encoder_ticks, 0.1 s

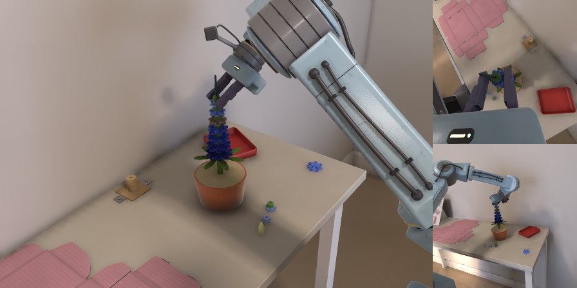R joints -7 47 -59 88 39 124 8, 621 -113 252, 33 70 -64, 91 -42 1, 28. Torso joints 429. Camera 64 521 665, 56 -64 -53, -77 -64 -4
1967,2584,1382,3046,2495,3462,2141,28,429

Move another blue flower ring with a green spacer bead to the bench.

1967,2575,1380,3039,2487,3466,2149,23,429
